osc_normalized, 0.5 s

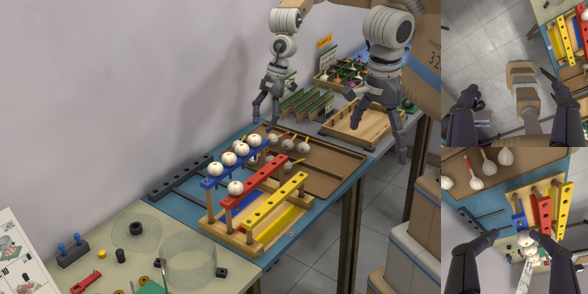R 413 -394 224, 39 11 -92, -8 99 8, 52, tips 0 -35 146, 0 34 147. L 399 92 429, 0 0 -100, 0 -100 0, 126, tips 0 75 146, 0 -74 147. Base. Camera 989 771 994, -29 -79 -54, -91 40 -8

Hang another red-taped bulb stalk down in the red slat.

[-0.281, -0.360, -0.662, -0.164, 0.750, 0.092, 0.17, 0.000, 0.000, 0.000, 0.000, 0.000, 0.000, 0.004, 0.001, -0.001, 0.000, 0.000, 0.000, -1.00, 0.000, 0.000, 0.000, 0.000, 0.000, 0.000, 0.000, 0.000, 0.000]
